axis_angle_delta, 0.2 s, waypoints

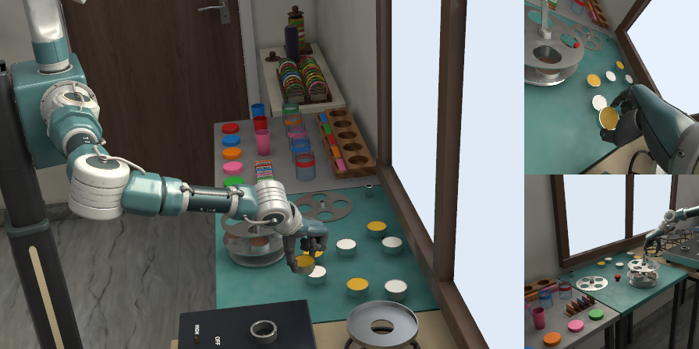R 456 -472 898, 1 0 -100, 87 50 0, 27, tips 15 17 124, 15 76 125, 7 44 65, -10 40 58, -21 40 52. Base. Camera 23 -1631 1745, 26 85 -46, 94 -34 -9

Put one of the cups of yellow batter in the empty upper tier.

position: -1.7 5.7 3.3; rotation: 0.75 0.65 0.12 0.3; gripper: 1.3; thumb: 0.1 1.2 -0.2; index: 0.1 -1.2 -0.2; middle: 0.0 0.0 -0.2; ring: 0.0 0.0 0.0; little: 0.0 0.1 -0.1
